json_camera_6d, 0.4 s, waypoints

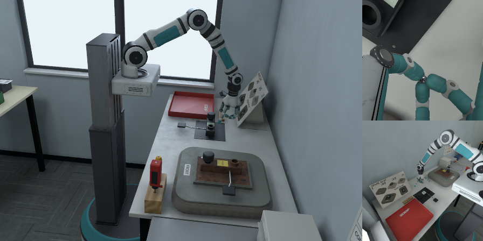R 288 -17 1883, -7 89 45, 93 23 -30, 8, tips 0 -12 132, 109 -35 133, 8 9 133, -7 10 133, -106 -34 135. Base. Camera 948, 5 -89 -45
{"arm": {"position": [0.288, -0.017, 1.883], "rotation": [0.367, -0.399, 0.840, 0.927, 0.227, -0.297], "gripper": 0.008, "thumb": [0.000, -0.012, 0.132], "index": [0.109, -0.035, 0.133], "middle": [0.008, 0.009, 0.133], "ring": [-0.007, 0.010, 0.133], "little": [-0.106, -0.034, 0.135]}, "base": [0.000, 0.000, 0.000]}

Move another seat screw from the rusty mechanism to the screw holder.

{"arm": {"position": [0.287, -0.044, 1.984], "rotation": [-0.092, -0.458, 0.884, 0.994, 0.012, 0.109], "gripper": 0.006, "thumb": [0.000, -0.011, 0.131], "index": [0.109, -0.035, 0.133], "middle": [0.007, 0.009, 0.132], "ring": [-0.006, 0.009, 0.132], "little": [-0.106, -0.034, 0.136]}, "base": [0.000, 0.000, 0.000]}
